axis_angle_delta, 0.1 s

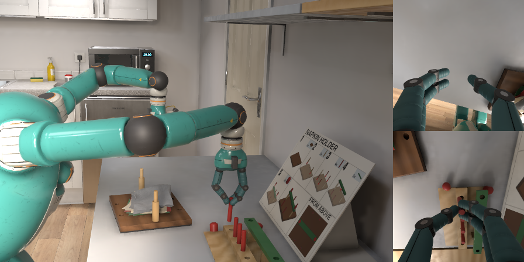R 617 -221 109, 0 0 -100, 100 -1 0, 0, tips 0 -7 145, 12 8 146, -12 7 146. L 471 290 144, -1 0 -100, 26 -97 -1, 34, tips 0 26 146, 12 -25 147, -12 -25 146. Base. Camera 295 -1336 559, 19 96 -22, 98 -19 3

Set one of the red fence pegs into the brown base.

right position: -1.3 1.8 0.8; thumb: 0.0 0.6 -0.3; index: 0.0 -0.5 -0.2; middle: 0.0 -0.5 -0.2
left position: 0.0 0.0 0.0; gripper: 3.4; thumb: 0.0 0.0 0.0; index: 0.0 0.0 0.0; middle: 0.0 0.0 0.0
